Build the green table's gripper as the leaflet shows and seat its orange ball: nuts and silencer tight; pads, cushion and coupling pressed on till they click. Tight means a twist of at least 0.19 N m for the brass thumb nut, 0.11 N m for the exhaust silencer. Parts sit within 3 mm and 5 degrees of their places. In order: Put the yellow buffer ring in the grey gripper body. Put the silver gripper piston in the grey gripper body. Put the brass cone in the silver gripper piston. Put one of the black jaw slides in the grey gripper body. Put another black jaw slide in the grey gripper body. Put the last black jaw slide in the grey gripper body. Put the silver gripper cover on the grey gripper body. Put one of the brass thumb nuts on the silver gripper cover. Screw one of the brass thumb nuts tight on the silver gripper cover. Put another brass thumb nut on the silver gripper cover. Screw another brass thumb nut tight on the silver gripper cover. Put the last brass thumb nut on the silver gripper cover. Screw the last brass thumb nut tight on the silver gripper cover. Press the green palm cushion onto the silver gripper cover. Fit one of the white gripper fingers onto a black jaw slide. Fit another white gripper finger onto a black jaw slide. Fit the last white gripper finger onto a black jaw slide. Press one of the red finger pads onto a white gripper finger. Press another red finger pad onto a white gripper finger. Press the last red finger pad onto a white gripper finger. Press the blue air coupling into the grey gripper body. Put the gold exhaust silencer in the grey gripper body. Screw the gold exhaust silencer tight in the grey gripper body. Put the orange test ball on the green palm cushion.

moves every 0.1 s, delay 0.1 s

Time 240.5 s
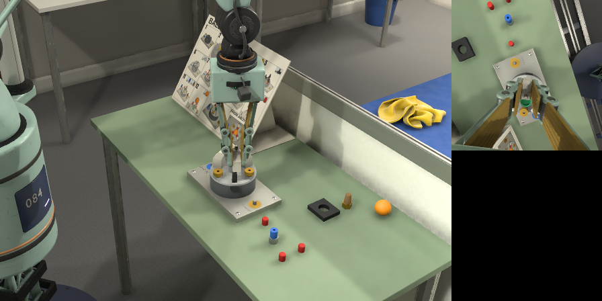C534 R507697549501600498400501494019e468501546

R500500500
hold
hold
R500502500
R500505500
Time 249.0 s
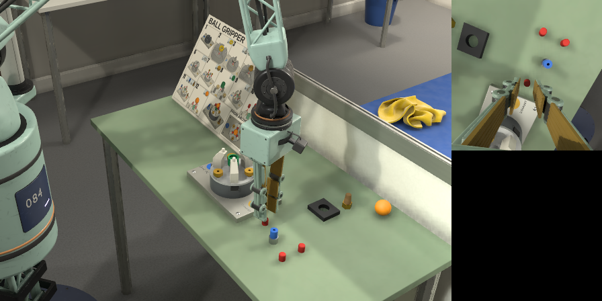C534 R526718526500600501434501425031e489521527

hold
R500507500
R500514500
R500517500
R500513500
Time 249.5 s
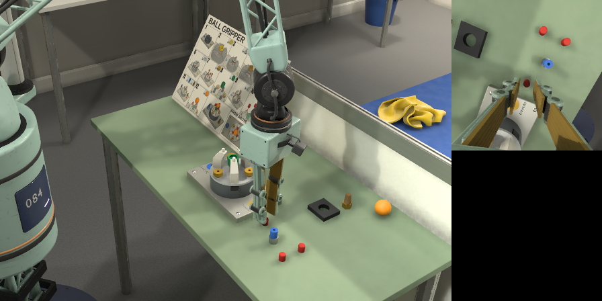C534 R526721526500600500434500425031e491524527

R500508500
hold
hold
R500499500500500500475
hold
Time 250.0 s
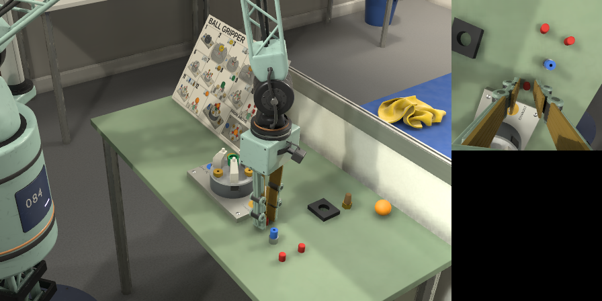C534 R526725526500600500434500425031e493527527

hold
hold
hold
hold
hold
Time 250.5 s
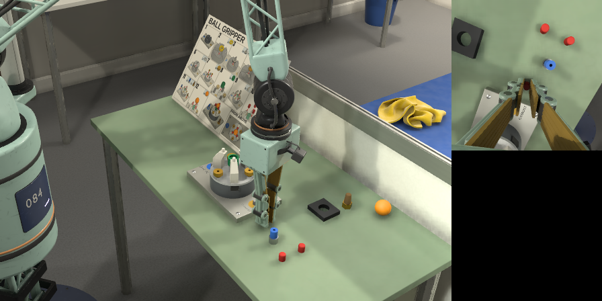C534 R526725526500600500434500425013e493527527

hold
R500490501
R500479501500499500500
R498464502500497500500
R496456505500496500500
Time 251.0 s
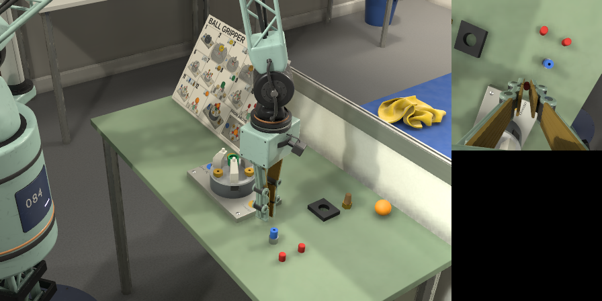C534 R525719526500600500435500424012e491523527

R491448513500494501500
R486448522500493501500
R478457533500492501500
R471467542500491501500
R467479549501491502500
